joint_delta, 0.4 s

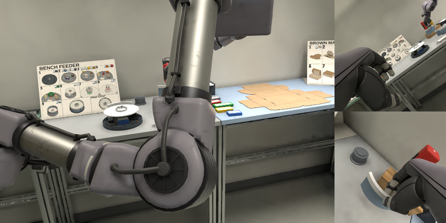R joints -22 61 84 25 -43 70, 365 -705 129, 1 -1 -100, 62 -78 1, 3, tips 15 37 124, 21 55 125, 5 55 125, -11 40 59, -27 38 54. L joints -7 34 109 96 -60 -67, 431 220 176, 25 -51 -83, -36 74 -56, 40, tips 15 -20 124, 23 -75 125, 5 -74 125, -11 -40 66, -27 -37 59. Torso joints 623. Base. Camera -47 716 503, 28 -90 -34, -96 -27 -6

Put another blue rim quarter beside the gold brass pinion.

R447540573564602349497t501513496i499494498m500494497r500501498l500501498 L500499501498500501499t500500500i500500500m500500500r500500500l500499500 B500500500
